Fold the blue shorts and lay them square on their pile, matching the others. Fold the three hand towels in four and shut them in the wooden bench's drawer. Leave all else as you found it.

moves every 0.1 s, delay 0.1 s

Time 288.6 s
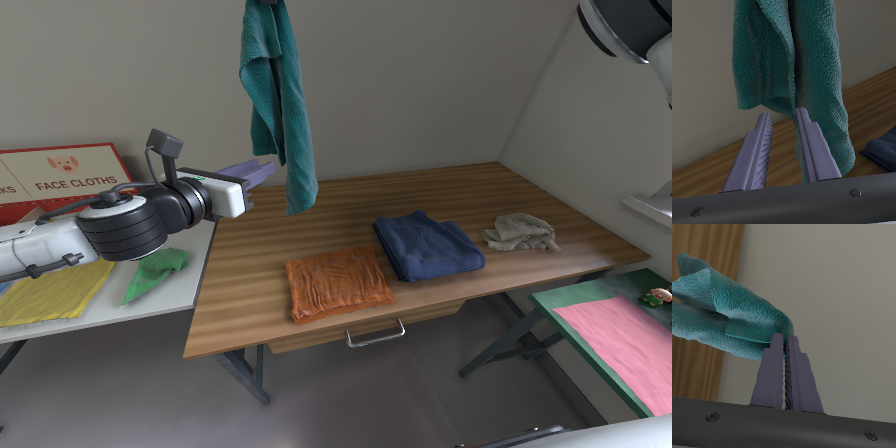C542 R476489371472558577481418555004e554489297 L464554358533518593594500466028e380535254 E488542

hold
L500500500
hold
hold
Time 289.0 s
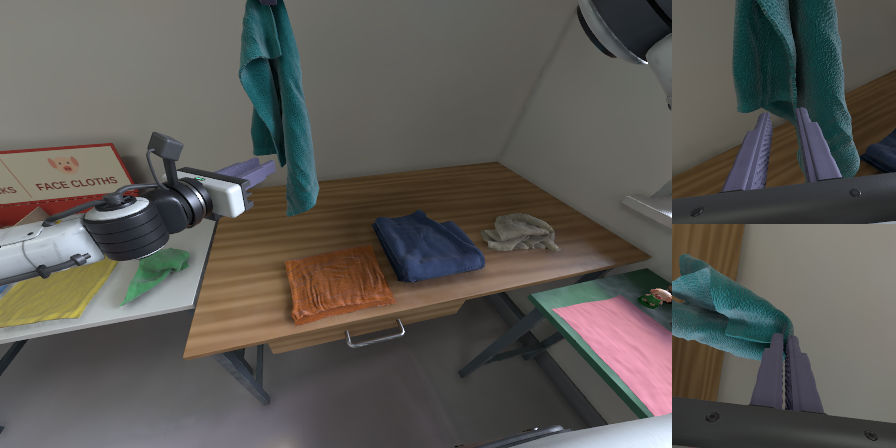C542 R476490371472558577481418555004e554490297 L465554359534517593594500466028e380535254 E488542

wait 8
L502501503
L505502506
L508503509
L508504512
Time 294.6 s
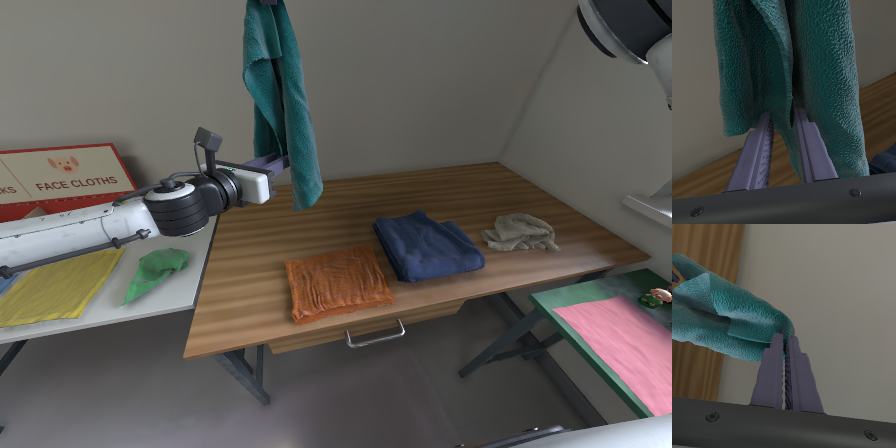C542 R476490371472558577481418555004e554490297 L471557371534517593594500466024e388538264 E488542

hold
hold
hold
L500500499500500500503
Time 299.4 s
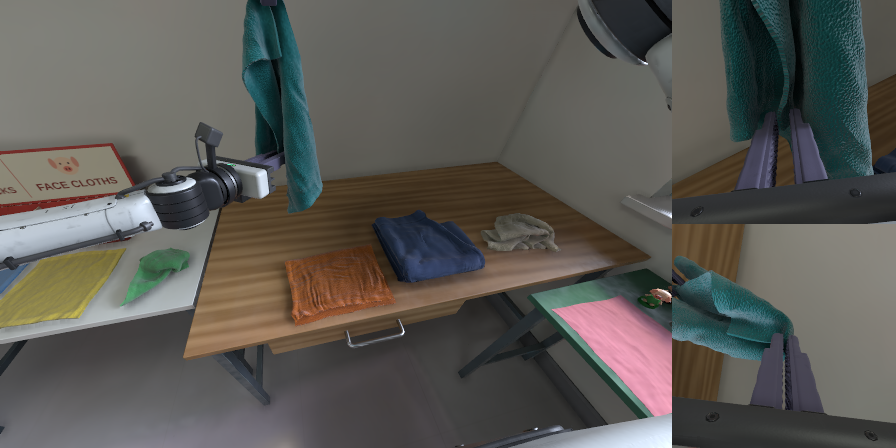C542 R476490371472558577481418555004e555490297 L470556374534517592594500466014e389536264 E488542

L497491498
L497493498
L497499498
L498506498
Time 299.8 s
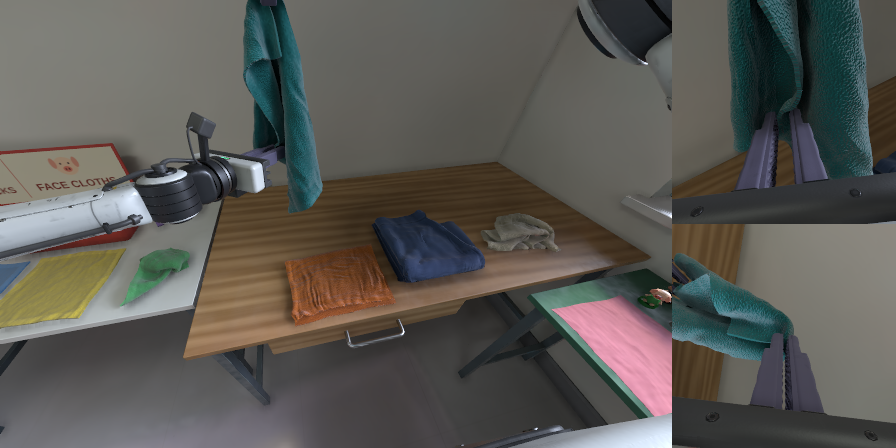C542 R476490371472558577481418555004e555490297 L469552373534517593594500466014e388534263 E488542

L498509499
L498509499
L499507499
L499505499
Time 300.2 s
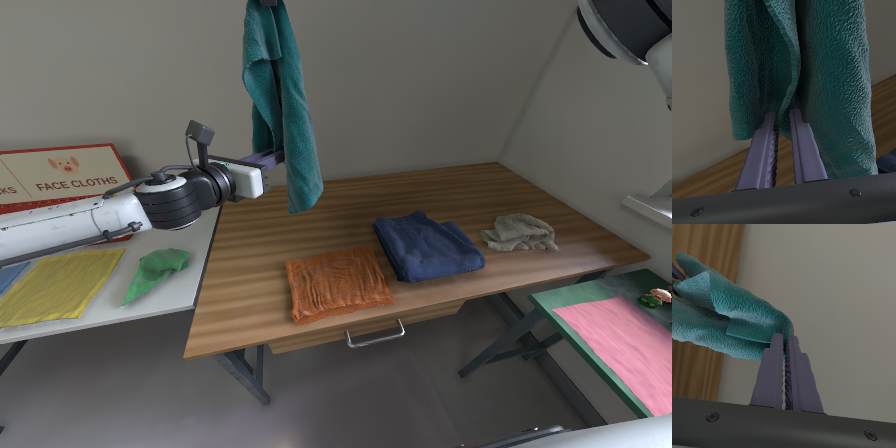C542 R476490371472558577481418555004e555490297 L468556373534517593594500466014e387537263 E488542

hold
hold
hold
hold
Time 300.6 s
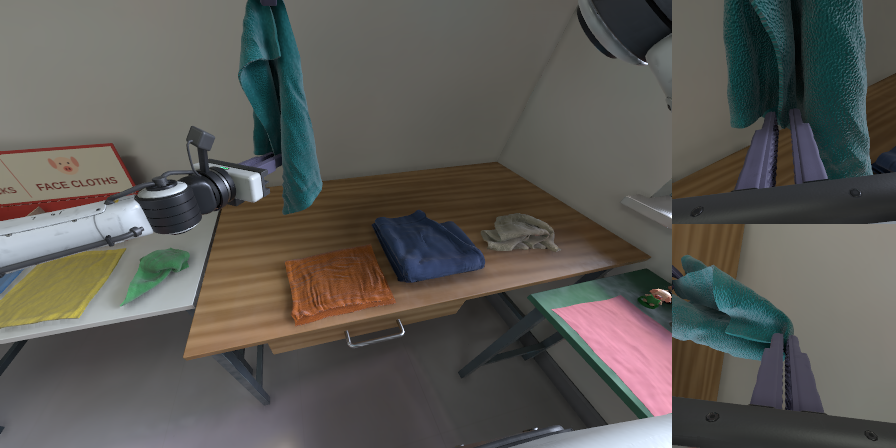C542 R476490371472558577481418555004e555490297 L468557372534517593594500466014e387537262 E488542

hold
hold
hold
hold
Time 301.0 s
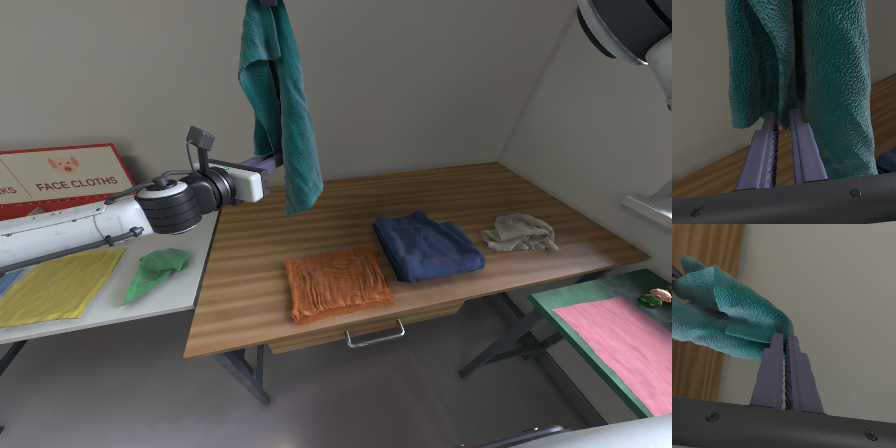C542 R476490371472558577481418555004e555490297 L468557372534517593594500466014e387537262 E488542

hold
hold
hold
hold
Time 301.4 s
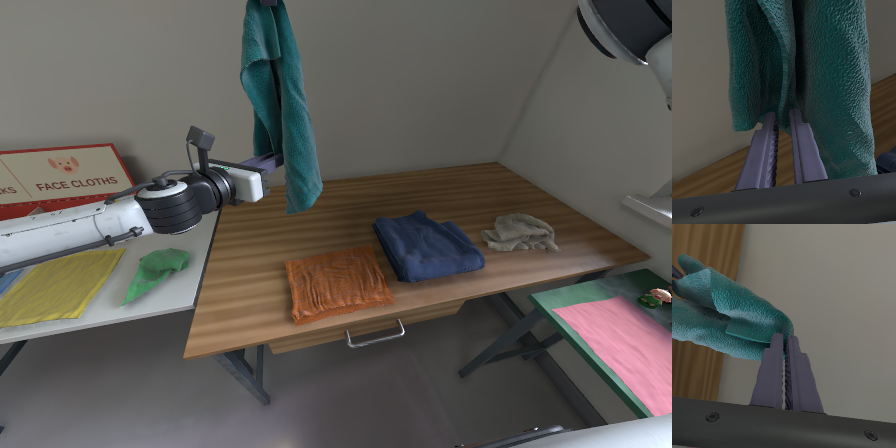C542 R476490371472558577481418555004e554490297 L468557372534517593594500466014e387537262 E488542

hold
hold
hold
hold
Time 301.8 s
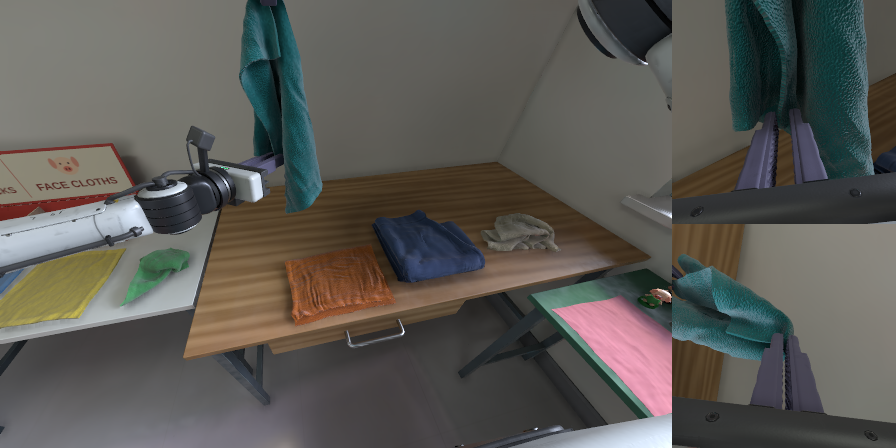C542 R476490371472558577481418555004e554490297 L468557372534517593594500466014e387537262 E488542

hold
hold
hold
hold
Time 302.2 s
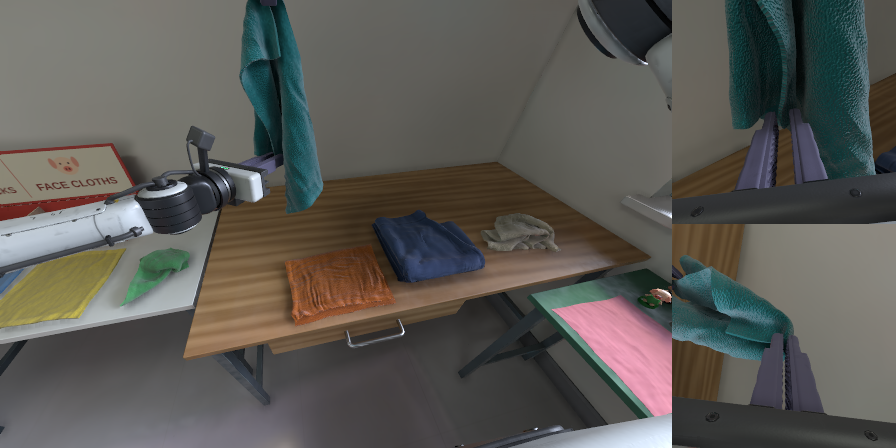C542 R476490371472558577481418555004e554490297 L468557372534517593594500466014e387537262 E488542

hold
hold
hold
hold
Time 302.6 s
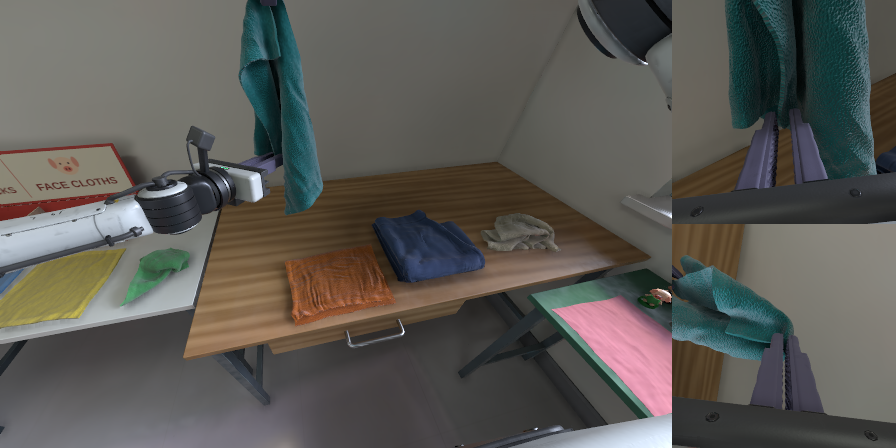C542 R476490371472558577481418555004e555490297 L468557372534517593594500466014e387537262 E488542

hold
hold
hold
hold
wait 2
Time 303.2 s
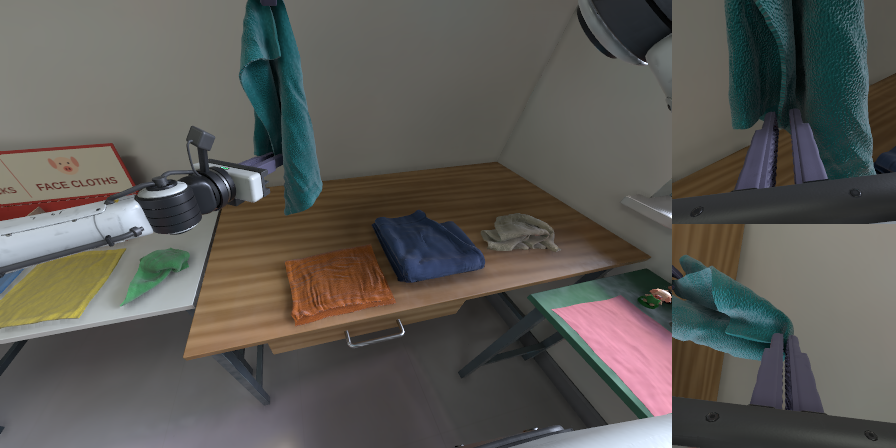C542 R476490371472558577481418555004e555490297 L468557372534517593594500466014e387537262 E488542

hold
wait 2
L501499499
L502497499
L503495500
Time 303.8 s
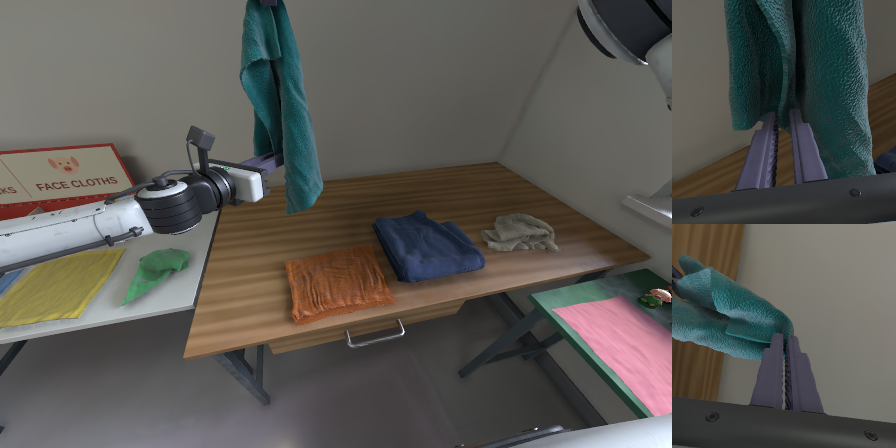C542 R476490371472558577481418555004e555490297 L468556372534517592594500466014e387537263 E488542

L504494500
L504497500
L505500500
L504503500
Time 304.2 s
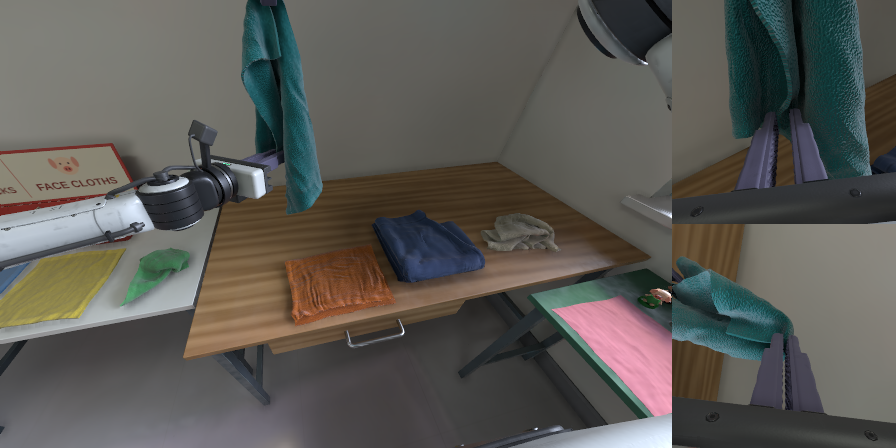C542 R476490371472558577481418555004e554490297 L470555372534517592594500466014e388536264 E488542

L504505500
L503505500
L502503500
L500501500
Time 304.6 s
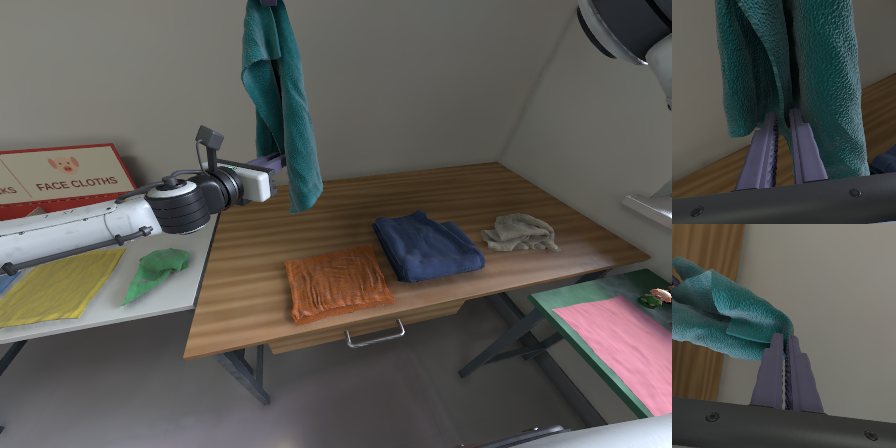C542 R476490371472558577481418555004e554490297 L471557372534517592594500466014e389538264 E488542

hold
hold
hold
hold
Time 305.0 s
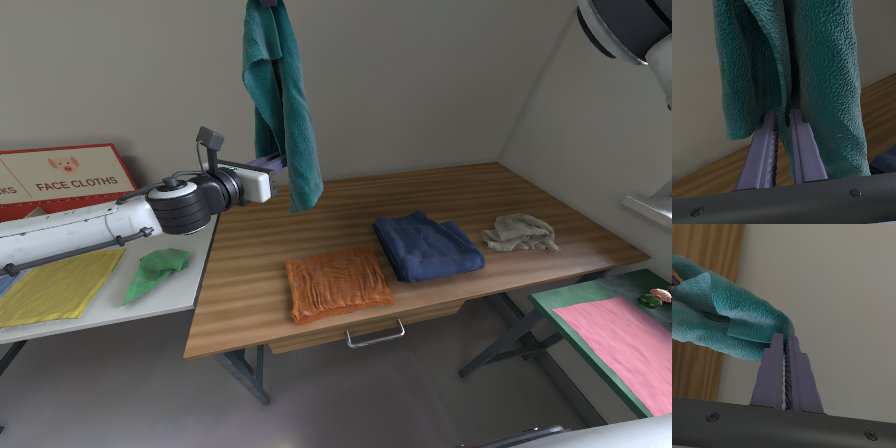C542 R476490371472558577481418555004e554490297 L471557372534517592594500466014e389538264 E488542

hold
hold
hold
hold
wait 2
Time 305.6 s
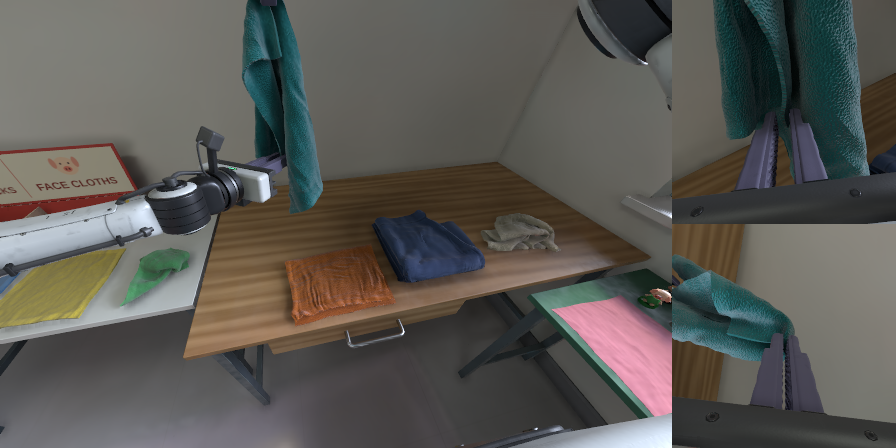C542 R476490371472558577481418555004e555490297 L471557372534517593594500466014e389538264 E488542

hold
hold
hold
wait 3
L500498501
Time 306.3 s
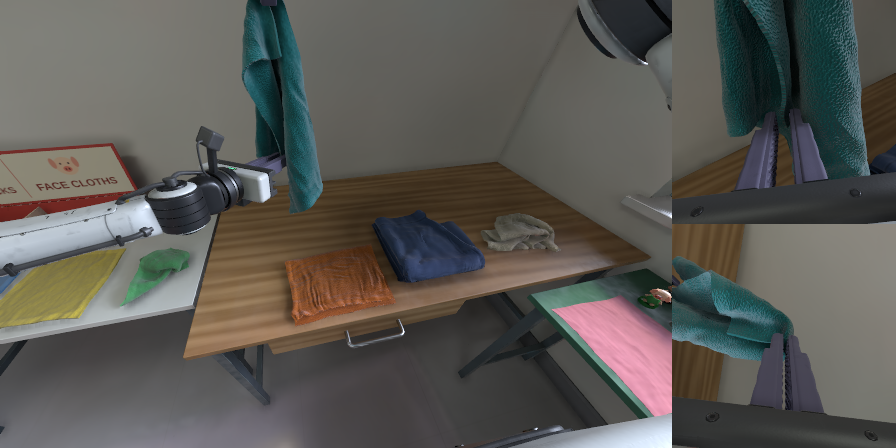C542 R476490371472558577481418555004e555490297 L471557372534517593594500466014e389538264 E488542

L500497501e500493501
L500496502e501493501
L500497502
L500496502
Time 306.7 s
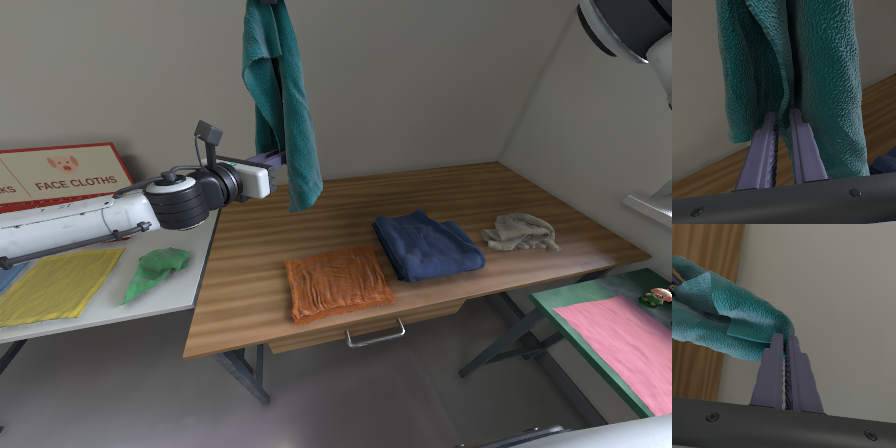C542 R476489371472558577481418555004e554489297 L471555373534517593594500466014e389535265 E488542

L500497501
L499498501
L499499501
hold
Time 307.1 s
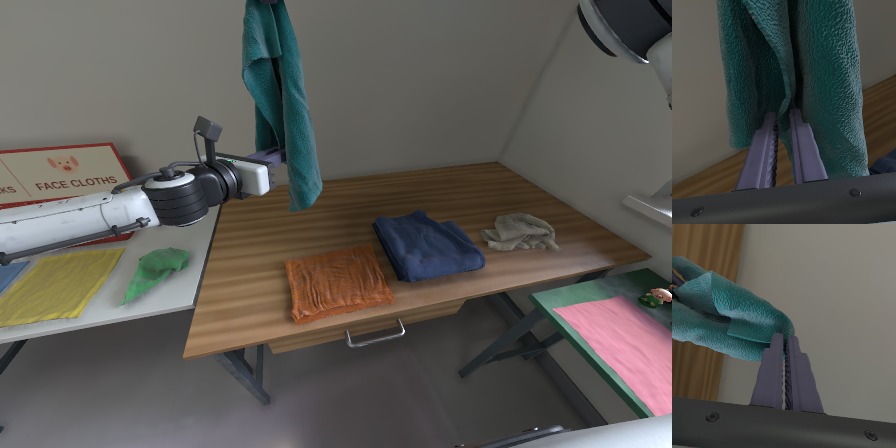C542 R476489371472558577481418555004e554489297 L471554373534517592594500466014e389535265 E488542

hold
L500500500500500500493
L500500500500500500493
L500500500500500500493
hold
L500500500500500500495
hold
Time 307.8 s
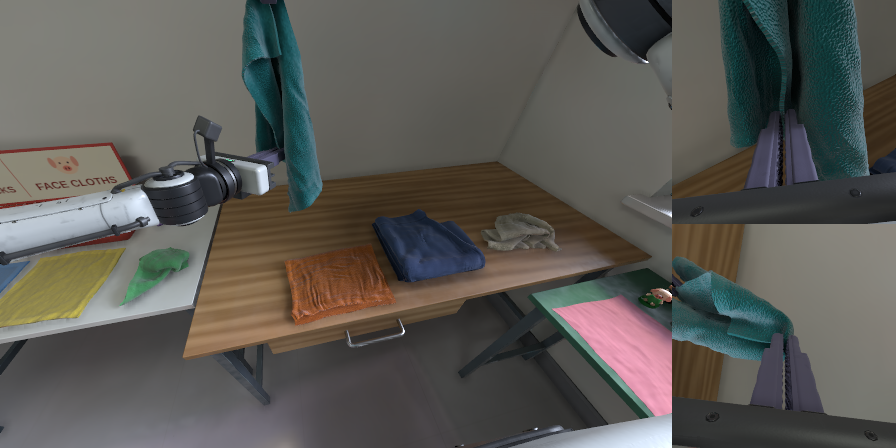C542 R476489371472558577481418555004e554489297 L471554374534517592594500466003e389535265 E488542

hold
hold
hold
hold
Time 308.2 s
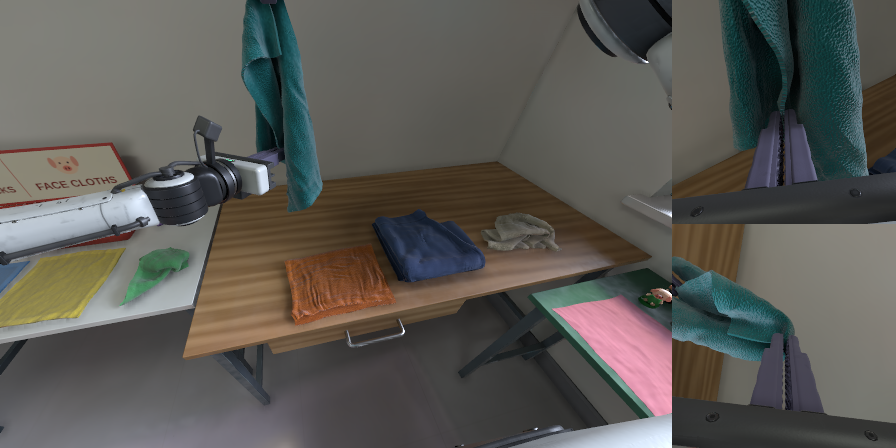C542 R476489371472558577481418555004e554489297 L471554374534517592594500466003e389535265 E488542

hold
hold
hold
hold
hold
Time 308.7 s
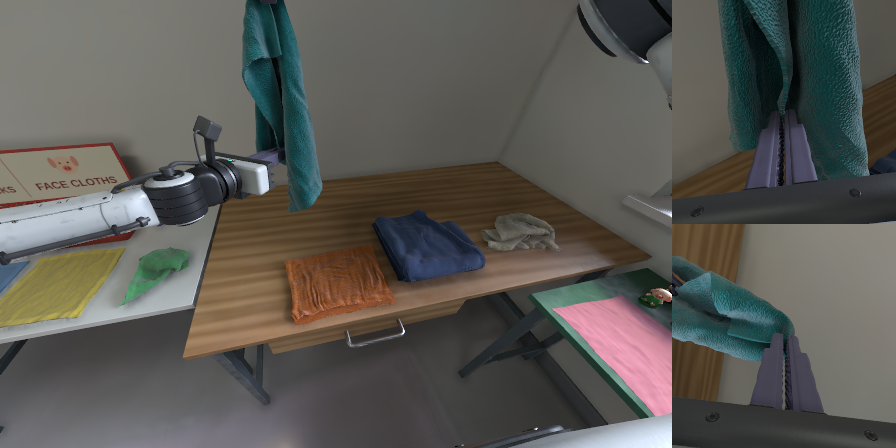C542 R476489371472558577481418555004e554489297 L471554374534517592594500466003e389535265 E488542

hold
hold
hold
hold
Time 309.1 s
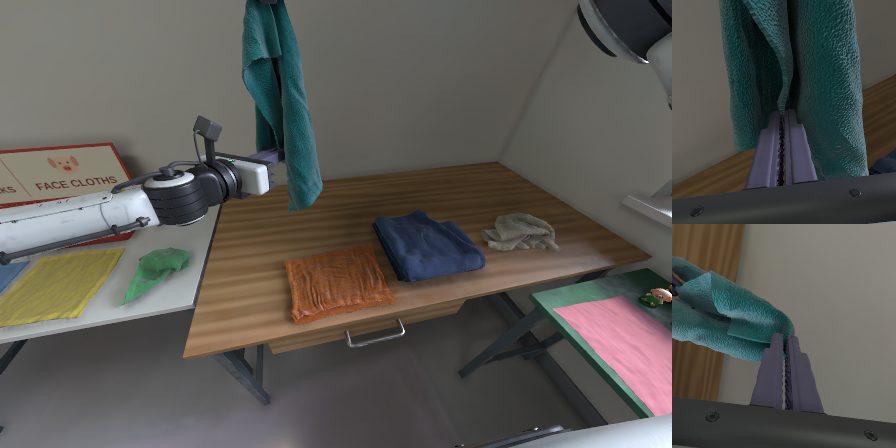C542 R476489371472558577481418555004e554489297 L471554374534517592594500466003e389535265 E488542

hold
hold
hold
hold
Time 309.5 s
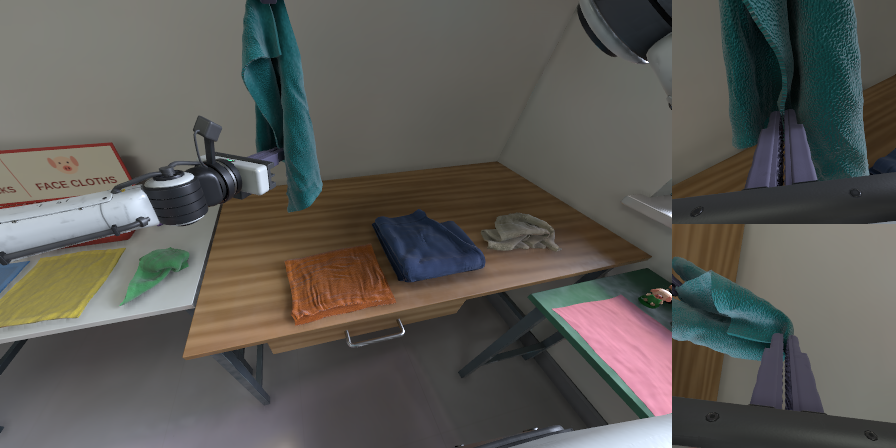C542 R476489371472558577481418555004e554489297 L471554374534517592594500466003e389535265 E488542

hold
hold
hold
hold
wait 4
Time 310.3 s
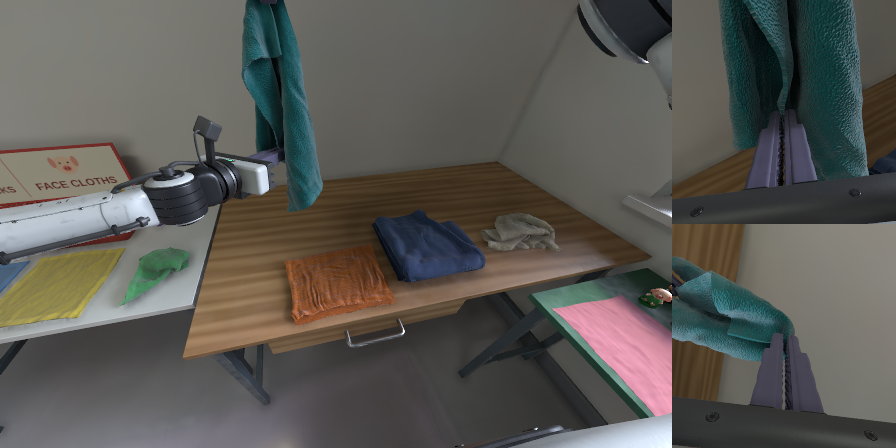C542 R476489371472558577481418555004e554489297 L471554374534517592594500466003e389535265 E488542

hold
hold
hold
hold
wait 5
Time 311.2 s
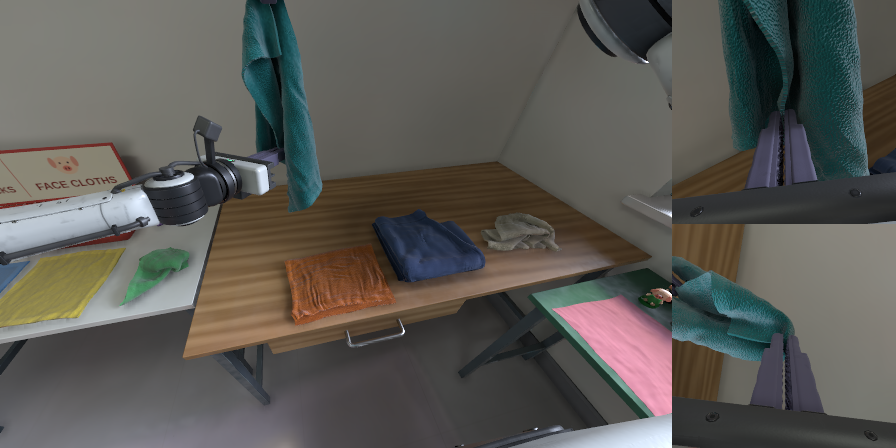C542 R476489371472558577481418555004e554489297 L471554374534517592594500466003e389535265 E488542

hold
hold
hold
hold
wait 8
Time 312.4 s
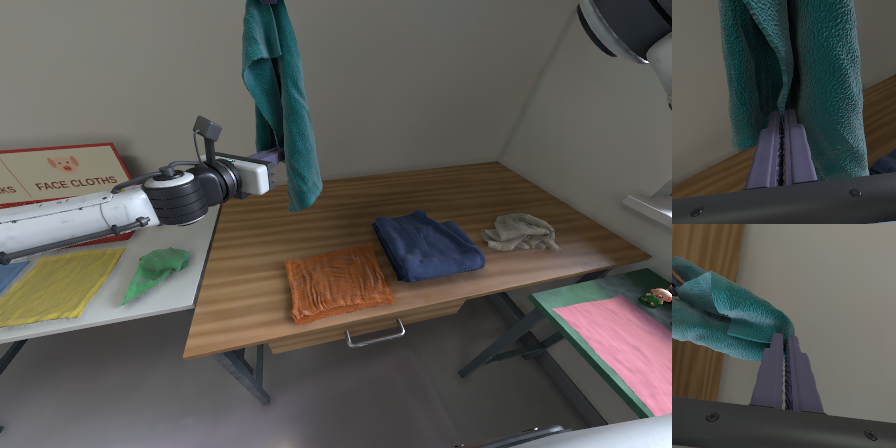C542 R476489371472558577481418555004e554489297 L471554374534517592594500466003e389535265 E488542

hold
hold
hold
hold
R503500500 L494495497499500503500
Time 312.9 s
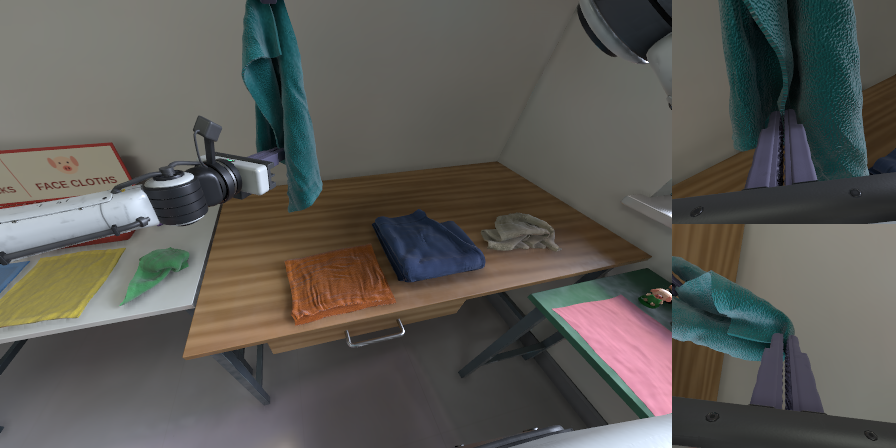C542 R476489371472558577481418555004e554489297 L471554374534517592594500466003e389535265 E488542

R506500501 L487490493499501507500
R509499501 L481485489498501510500
R510499501 L477483487497502512500
R511500501 L474480486497502513500
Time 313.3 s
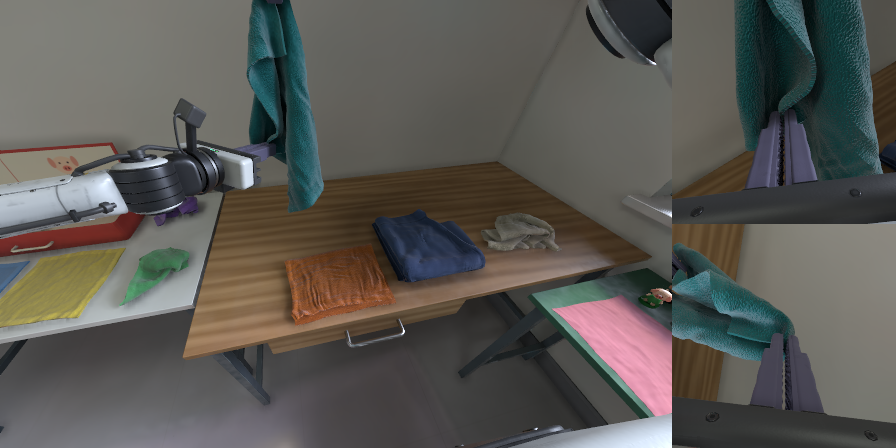C542 R479489372472558577481418555004e557490297 L463548369533524591592512464003e385523259 E488542

R512500502 L473479487497502513500e494457475
R512500502 L476478489497502514500e500454476
R513501502 L479477491497502515500e506453478
R514501502500501500500 L481476493497501516500e511456481
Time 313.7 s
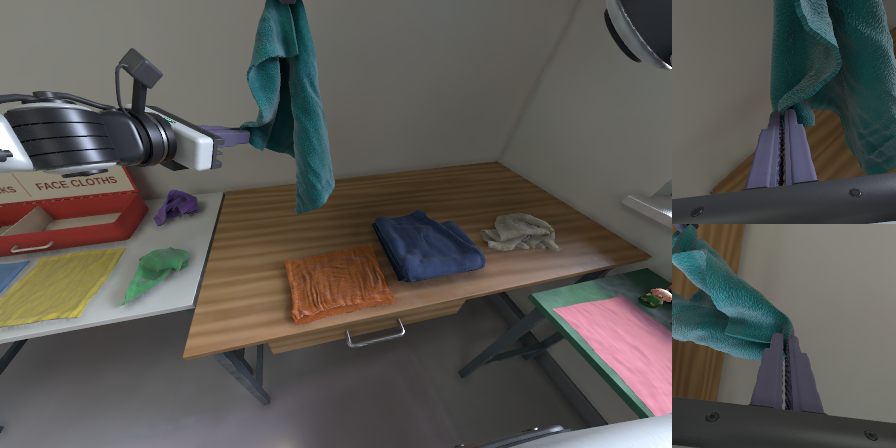C542 R484489373472558577481418555004e562491298 L453539364529534589587529460003e384504248 E488542

R514501502 L483475496497501516500e511467485
R514502502501501499500 L485474497496502516500e508479490
R514503503501502500500 L487474498496502516500e507484493
R515505503 L489474498497502516500
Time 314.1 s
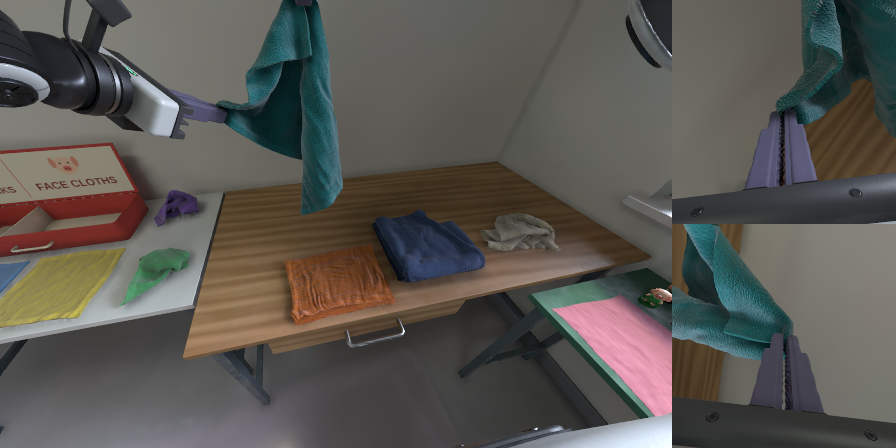C542 R491490373474557578483418554004e568492298 L446527363522544587577547457003e388493243 E488542

R516506502501501500500 L490474498497502516500
R514507502501501499500 L490473499497502516500
R511509502500502499500 L492473499497502516500
R509511502500502500500 L492474499497502516500
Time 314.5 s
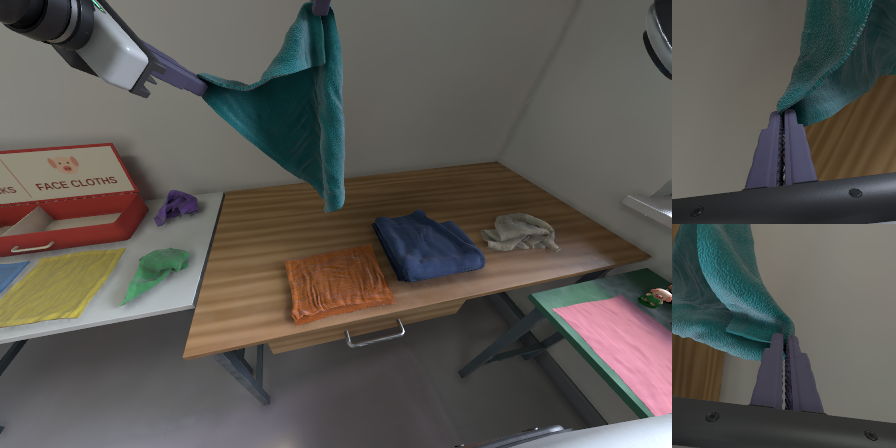C542 R497494374476556579484417554004e573494299 L441516362513552584562562452003e392487242 E488542

R507513501501501500500 L494474500497502516500e517485503
R505516501501501500500 L497476500497502515500e520484504
R502520500501502500500e508506502 L501476500497502515500
R499527499501502500500e508507502 L504477502497501516500
